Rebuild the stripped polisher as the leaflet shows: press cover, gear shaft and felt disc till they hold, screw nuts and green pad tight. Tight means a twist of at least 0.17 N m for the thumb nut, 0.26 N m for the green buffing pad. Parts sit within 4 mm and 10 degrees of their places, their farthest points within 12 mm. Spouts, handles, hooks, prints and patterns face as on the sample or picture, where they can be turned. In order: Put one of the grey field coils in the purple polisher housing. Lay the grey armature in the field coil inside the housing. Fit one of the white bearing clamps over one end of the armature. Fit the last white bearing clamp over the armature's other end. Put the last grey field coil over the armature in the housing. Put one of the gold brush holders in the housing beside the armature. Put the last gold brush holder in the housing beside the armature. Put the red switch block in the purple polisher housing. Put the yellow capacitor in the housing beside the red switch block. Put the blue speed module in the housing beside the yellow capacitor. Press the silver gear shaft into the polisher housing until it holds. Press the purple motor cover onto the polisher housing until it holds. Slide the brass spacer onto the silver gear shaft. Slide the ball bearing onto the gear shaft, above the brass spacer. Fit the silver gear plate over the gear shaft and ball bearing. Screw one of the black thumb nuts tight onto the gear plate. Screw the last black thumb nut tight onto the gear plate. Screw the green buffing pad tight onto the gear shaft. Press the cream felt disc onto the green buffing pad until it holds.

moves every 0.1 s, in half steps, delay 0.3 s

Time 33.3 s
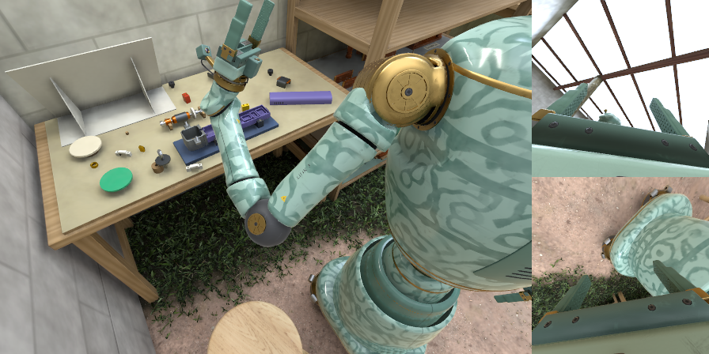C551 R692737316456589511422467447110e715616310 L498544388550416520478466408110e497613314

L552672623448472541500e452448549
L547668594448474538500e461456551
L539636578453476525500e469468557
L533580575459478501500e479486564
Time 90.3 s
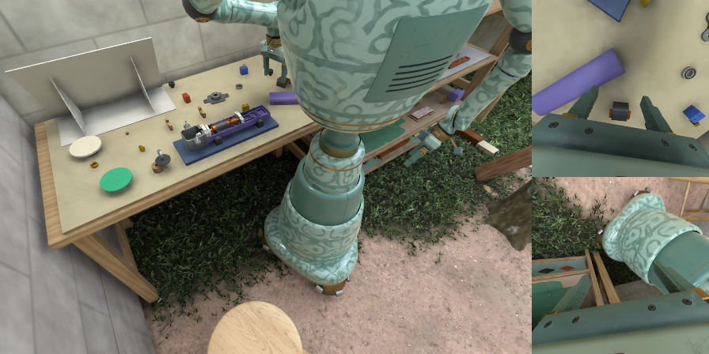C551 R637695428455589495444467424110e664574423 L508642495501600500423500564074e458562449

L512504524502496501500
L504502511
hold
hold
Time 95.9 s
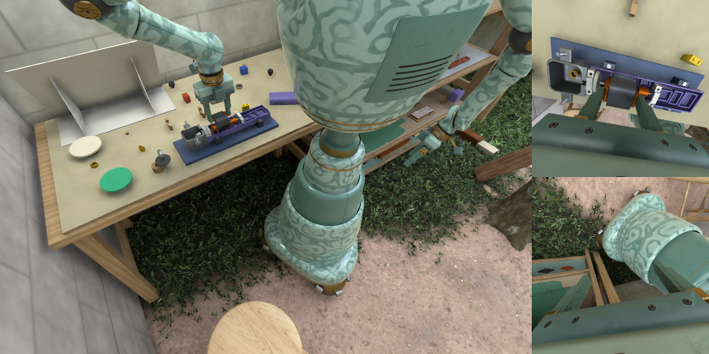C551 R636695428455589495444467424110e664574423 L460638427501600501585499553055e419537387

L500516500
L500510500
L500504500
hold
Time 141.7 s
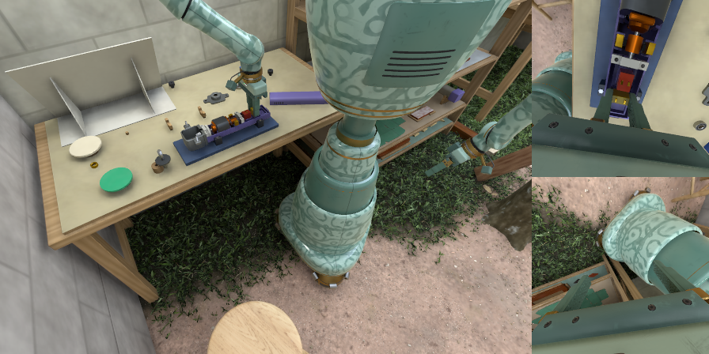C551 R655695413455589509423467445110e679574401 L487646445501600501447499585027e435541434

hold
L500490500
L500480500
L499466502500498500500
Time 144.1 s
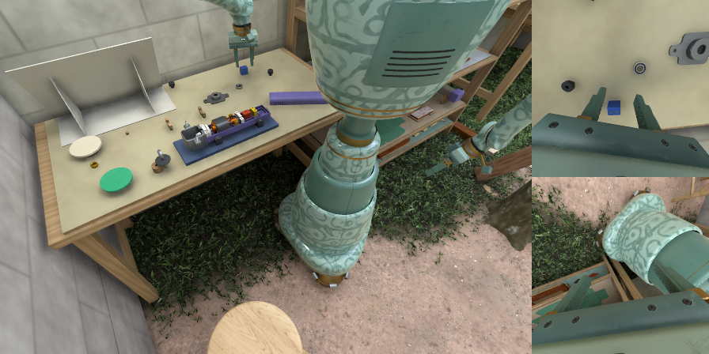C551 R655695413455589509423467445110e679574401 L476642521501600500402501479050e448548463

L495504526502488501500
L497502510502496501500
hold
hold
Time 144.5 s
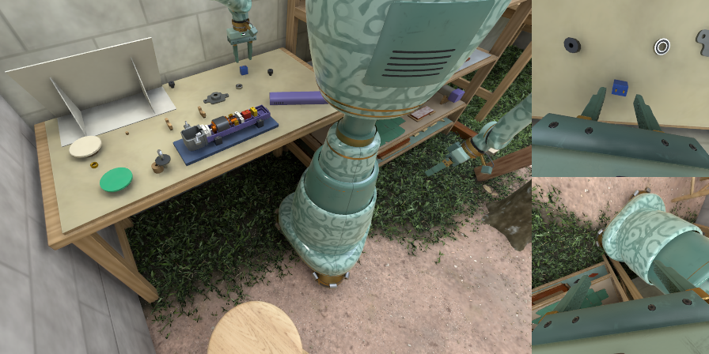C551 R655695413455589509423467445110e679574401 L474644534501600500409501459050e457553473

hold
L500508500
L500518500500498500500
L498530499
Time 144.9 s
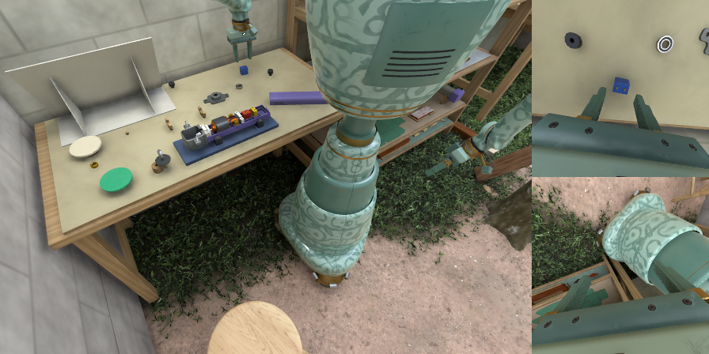C551 R655695413455589509423467445110e679574401 L473644535500600501409501458050e458553474

L498540499
L497538500
L499530502
L500518500
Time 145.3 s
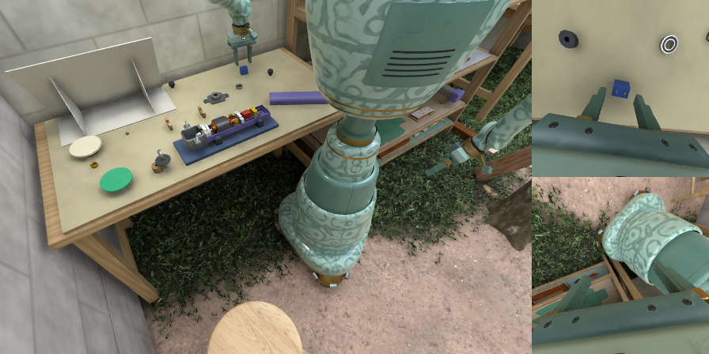C551 R655695413455589509423467445110e679574401 L473649535500600501410501457050e460555474

L500510500
hold
L500500500500498500475
hold
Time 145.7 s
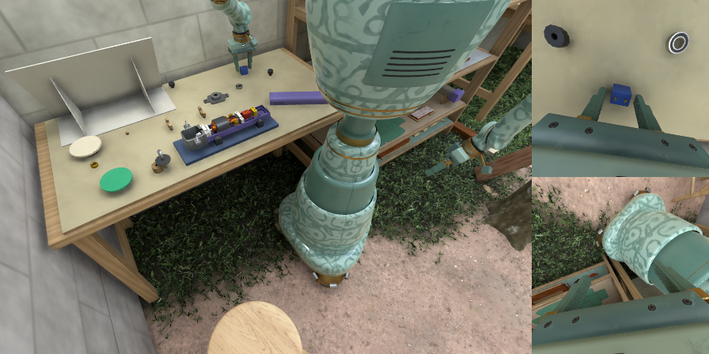C551 R655695413455589509423467445110e679574401 L473655535500600501410501457050e464559475

hold
hold
L500498500
L500490500500500500493
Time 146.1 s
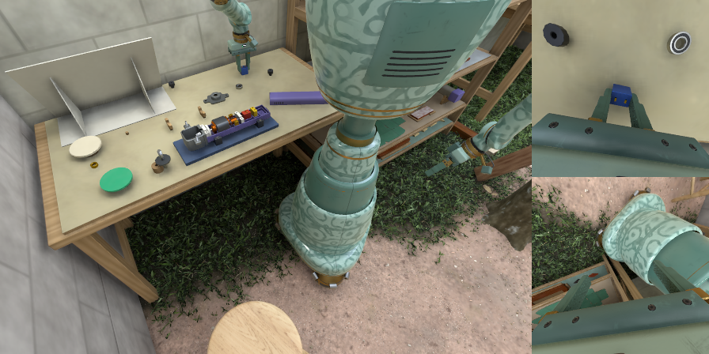C551 R655695413455589509423467445110e679574401 L473656535500600501410501456031e465560475

L501480498
L504466495500502500504e475474496
L508454493500506500500
L521452483500516500500
L534458468500526500500
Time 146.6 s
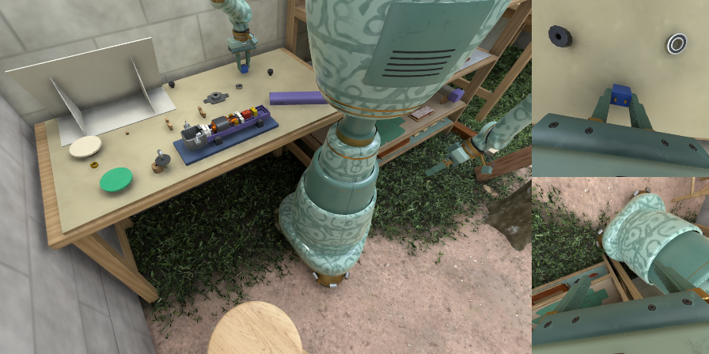C551 R655695413455589509423467445110e679574401 L473653535500600501410501456031e463558475

L551470453498536499500
L564482446498546499500
L572488439497552500500
L575490434498554499500
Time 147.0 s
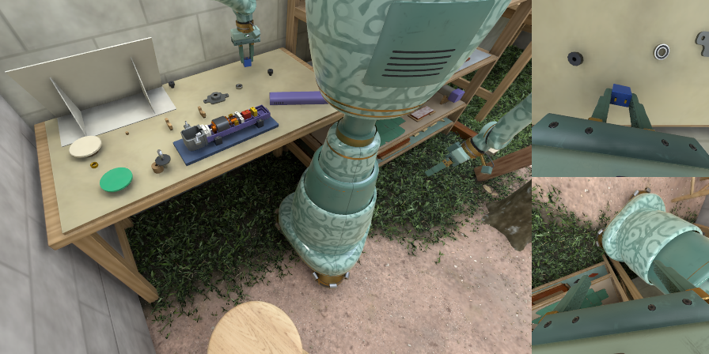C551 R655695413455589509423467445110e679574401 L479643530500600502405500470031e456552472

L575490434498554499500
L575490434498554499500
L577490435500556500500
L575490434500556500500
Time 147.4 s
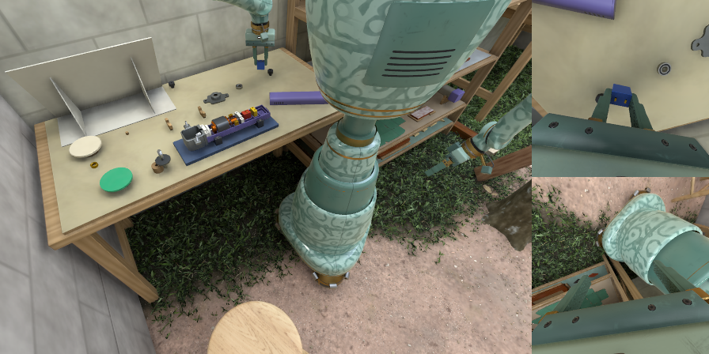C551 R655695413455589509423467445110e679574401 L495640516500600502400500510031e452550468

L575490434497554500500e517508518
L577490435497554500500
L577490435500554500500
L575490434500556500500
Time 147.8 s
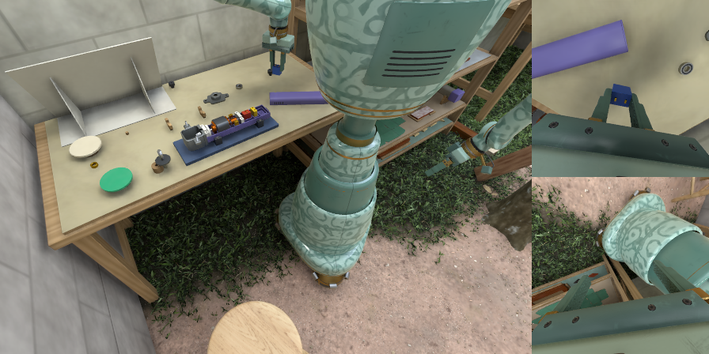C551 R655695413455589509423467445110e679574401 L509638503501600502411500546031e453552468

L575488434498556499500
L574490436498552499500
L564492443500546500500
L552492454500538500500
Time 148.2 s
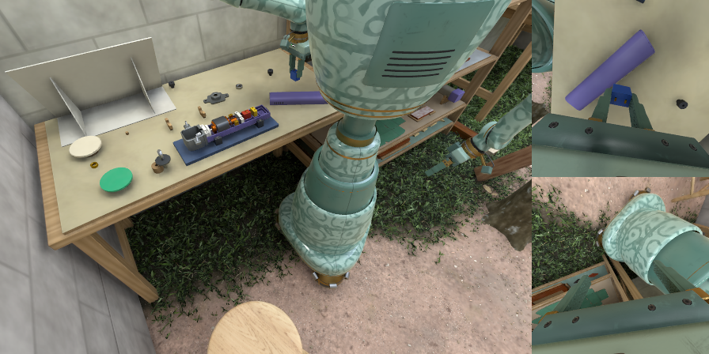C551 R655695413455589509423467445110e679574401 L529636487501600501442499582031e460556474

L536494469500526500500
L522496481500516500500
L509498492
hold
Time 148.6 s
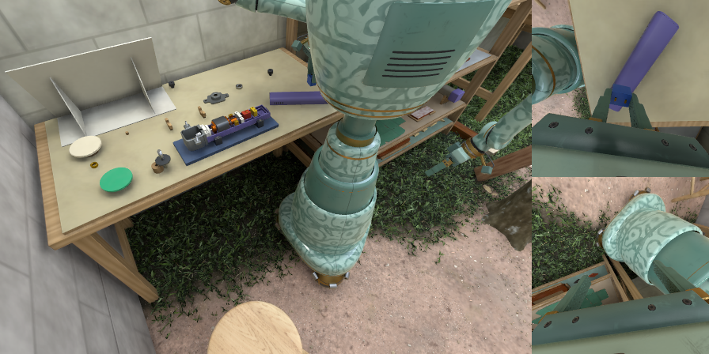C551 R655695413455589509423467445110e679574401 L542634475501600501472499596031e470561479

hold
B499502503
B498509512
B496519524
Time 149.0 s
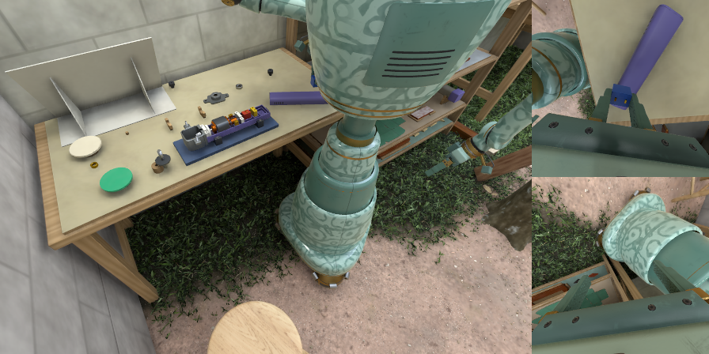C551 R655695413455589509423467445110e679574401 L544634474501600501476499597031e473562480

B493529535
B491536544
B490540550
B489541553
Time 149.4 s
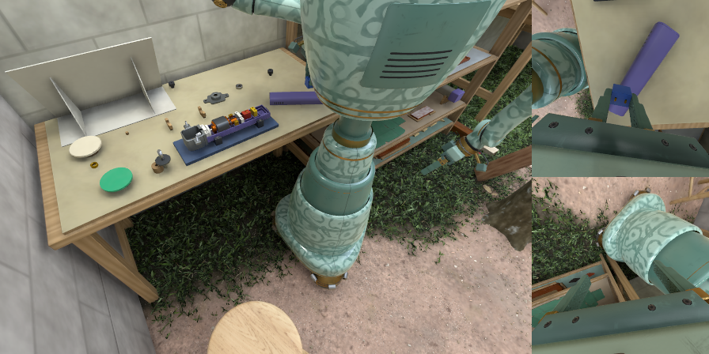C551 R651695416455589507426467442110e676574404 L538633472501600501472499596031e466562475

B490540551
B491536547
B492531539
B494523529
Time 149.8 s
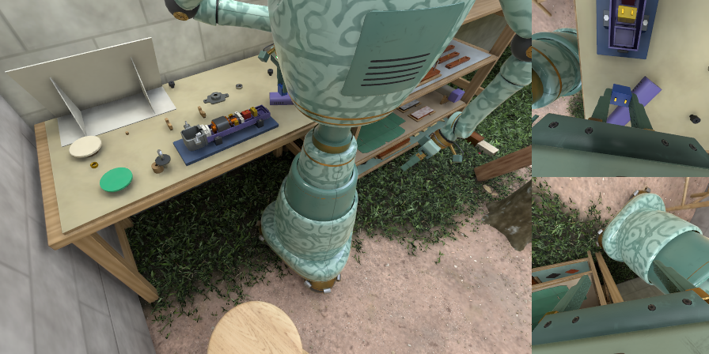C551 R631695423454589500436467430110e660574414 L510634459501600501457500590031e442562454

B497514517
hold
hold
hold
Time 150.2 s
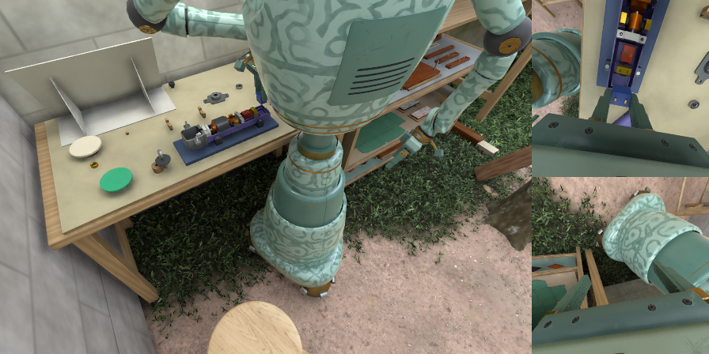C551 R618695425455589495444467424110e646574421 L493634448501600501447499585031e425562434

hold
hold
hold
hold
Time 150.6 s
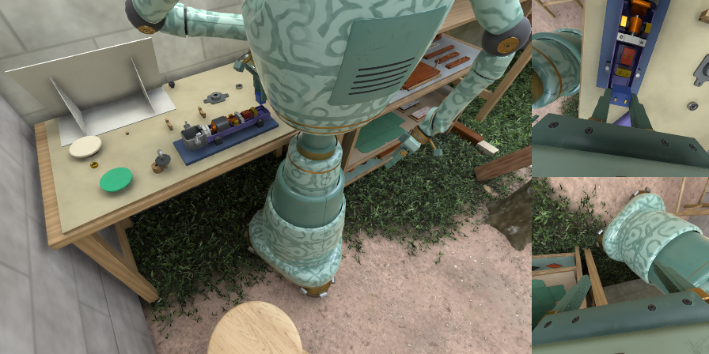C551 R618695426455589495445467424110e645574421 L494634448501600501447499585031e424562432

L500492500
L500486500
L500490500
L501500498
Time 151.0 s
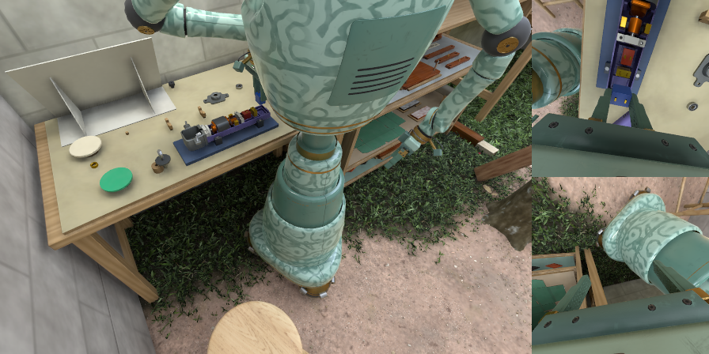C551 R618695426455589495445467424110e645574421 L493633448501600501447500585031e424562432

L501516498
L501532498
L498536499500498500500
L498532499
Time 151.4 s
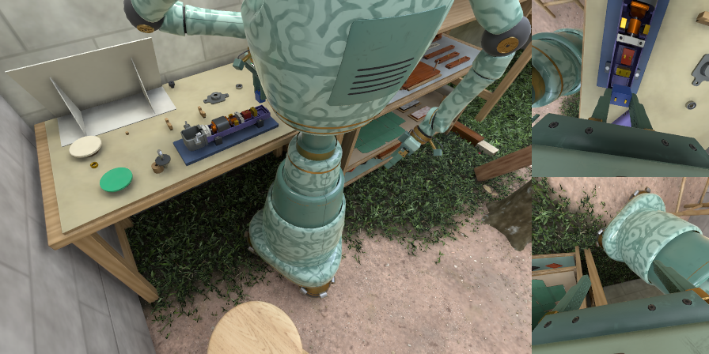C551 R618695426455589495445467424110e645574421 L493632448501600501447499585031e424561432

L500522500
L500510500
hold
hold
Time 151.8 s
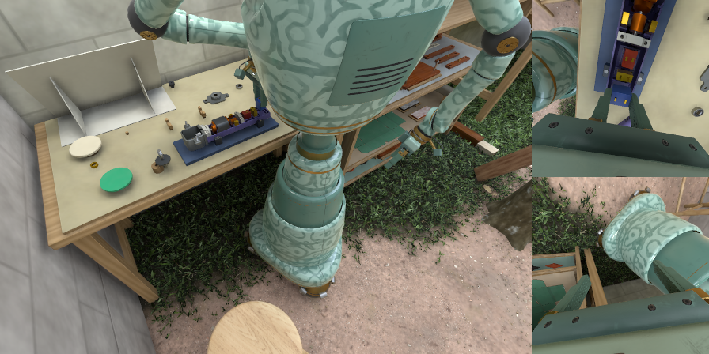C551 R618695426455589495445467424110e645574421 L493639448501600501446500584031e425565431

hold
L500502500
L500504500
L501506498500502500500
L501506498
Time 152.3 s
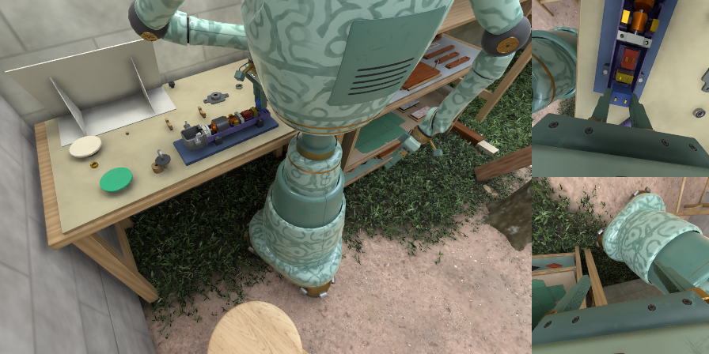C551 R618695426455589495445467424110e645574421 L493641448501600501446500584031e426565430

L500510500
L500516500
L500518500
L500516500
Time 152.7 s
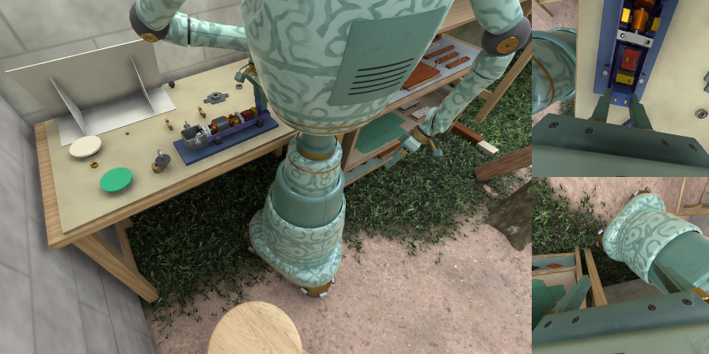C551 R618695426455589495445467424110e645574421 L493642448501600501447500585031e426566430

L500510500
L500506500
hold
hold
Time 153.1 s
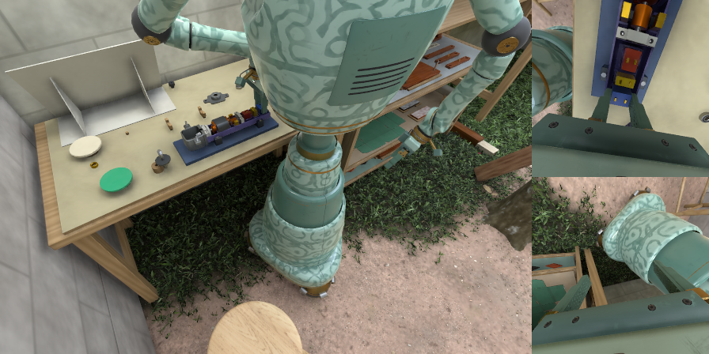C551 R618695426455589495445467424110e645574421 L493646448501600501447500585031e427568429

L500504500500500500510
L500504500500500500506
hold
hold
L500494500
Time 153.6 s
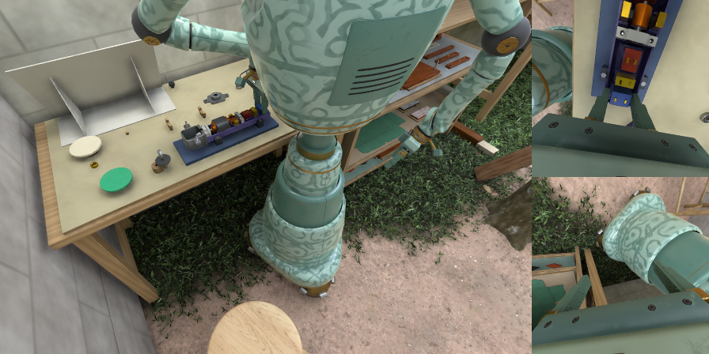C551 R618695426455589495445467424110e645574421 L494646448501600501447500585037e427568429

L500484500
L498470499
L497456498
L489450492
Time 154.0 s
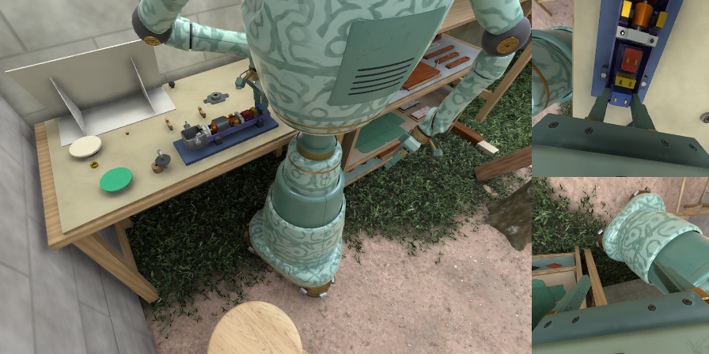C551 R618695426455589495445467424110e645574421 L494646448501600501447500585037e427568429

L473452482
L457464467500500500493
L440482454
L427494444
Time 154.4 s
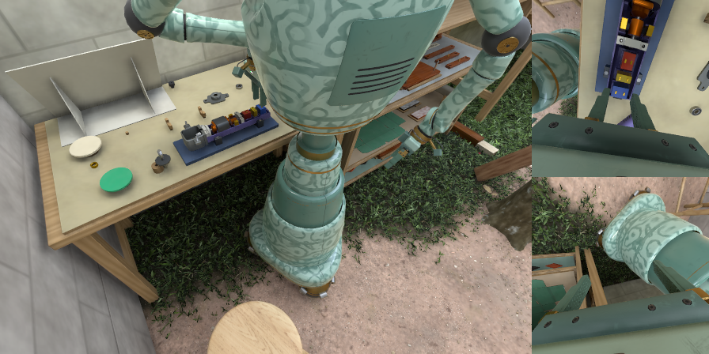C551 R618695426455589495445467424110e645574421 L492637448501600501447500585037e424564430

L419500438
L416502436
L415502437
L415502437500498500500
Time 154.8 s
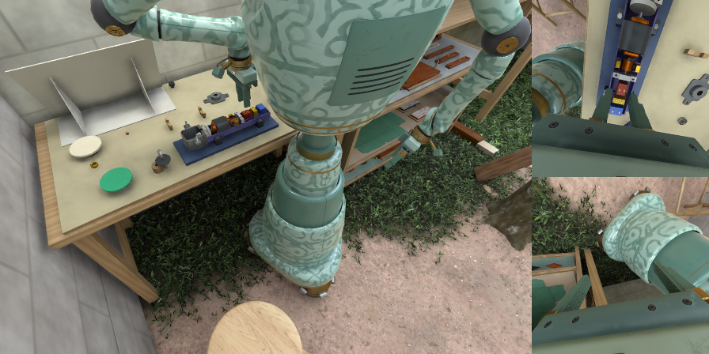C551 R618695426455589495445467424110e645574421 L477632437501600501447499585030e413557418

L416502436
L416502436
L415502437
L415502437
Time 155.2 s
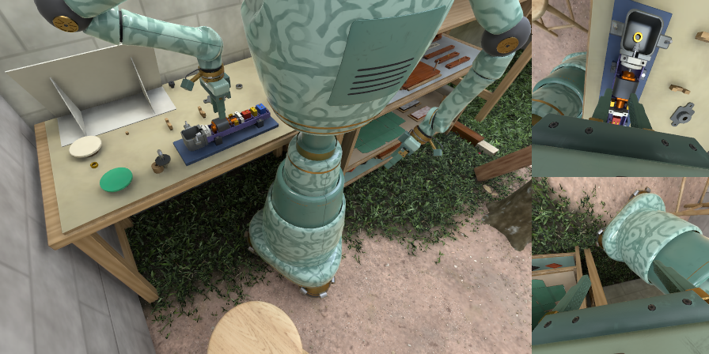C551 R618695426455589495445467424110e645574421 L458633423501600502446499584030e403546394

L415504437
L417506437
L420510439
L427512447
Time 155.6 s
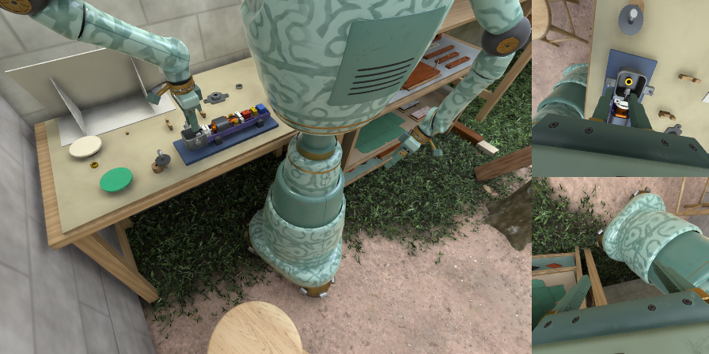C551 R618695426455589495445467424110e645574421 L440634409501600502446499584030e401531373

L440514457
L457514470
L478514483
L490508493
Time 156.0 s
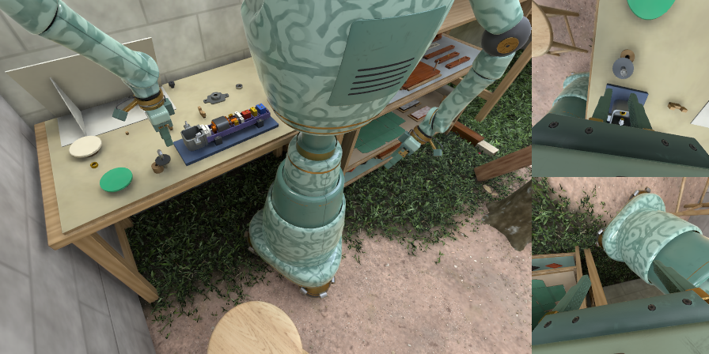C551 R618695426455589495445467424110e645574421 L423636396501600502446499584030e404520362

L497504498
hold
hold
hold
